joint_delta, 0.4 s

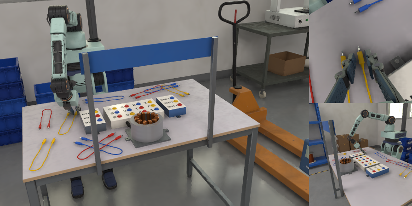R joints 15 69 0 79 4 71 2, 402 -84 824, -60 22 -77, 34 94 1, 24. Torso joints 451. Base. Camera 1983 -203 1546, -86 31 -41, 35 94 -3

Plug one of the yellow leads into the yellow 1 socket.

R500501500500500499500476 B500500500
